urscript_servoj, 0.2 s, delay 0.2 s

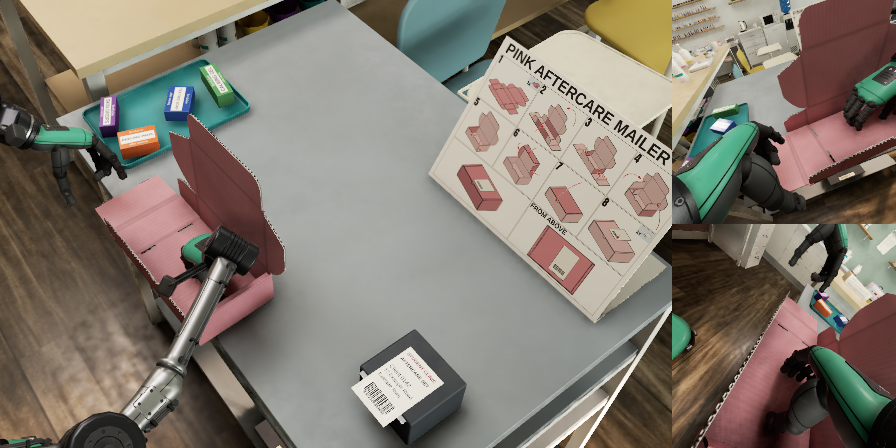R joints 70 22 -59 64 88 -74 -59, 578 -45 838, 1 -1 -100, 2 100 -1, 60, tips 15 9 124, 21 84 125, 4 84 125, -13 85 121, -27 88 110. L joints 78 75 -76 122 63 -49 64, 508 194 927, 3 -38 -93, -100 -4 -1, 63, tips 15 0 125, 19 -96 126, 4 -60 112, -12 -65 114, -26 -74 111. Torso joints 227. Base. Camera 324 -758 1895, 38 50 -78, 80 -60 0
servoj([1.2151, 0.3846, -1.0242, 1.1211, 1.5379, -1.2955, -1.0261]) # right
rq_move(96) # right
set_thumb([0.015, 0.009, 0.124]) # right
set_index([0.021, 0.084, 0.125]) # right
set_middle([0.004, 0.084, 0.125]) # right
set_ring([-0.013, 0.085, 0.121]) # right
set_little([-0.027, 0.088, 0.110]) # right
servoj([1.3681, 1.3007, -1.3317, 2.1216, 1.0937, -0.8580, 1.1123]) # left
rq_move(87) # left
set_thumb([0.015, 0.000, 0.125]) # left
set_index([0.019, -0.096, 0.126]) # left
set_middle([0.004, -0.060, 0.112]) # left
set_ring([-0.012, -0.065, 0.114]) # left
set_little([-0.026, -0.074, 0.111]) # left
set_torso([0.227])
set_base([0.000, 0.000, 0.0000])

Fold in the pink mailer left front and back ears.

servoj([1.2161, 0.3730, -1.0410, 1.1010, 1.5207, -1.2960, -1.0242]) # right
rq_move(83) # right
set_thumb([0.015, 0.009, 0.125]) # right
set_index([0.021, 0.088, 0.125]) # right
set_middle([0.004, 0.089, 0.126]) # right
set_ring([-0.012, 0.085, 0.121]) # right
servoj([1.3692, 1.2969, -1.3315, 2.1144, 1.0983, -0.8582, 1.1072]) # left
rq_move(63) # left
set_thumb([0.015, 0.012, 0.123]) # left
set_index([0.016, -0.106, 0.124]) # left
set_middle([0.006, -0.044, 0.076]) # left
set_ring([-0.010, -0.040, 0.067]) # left
set_little([-0.021, -0.039, 0.062]) # left
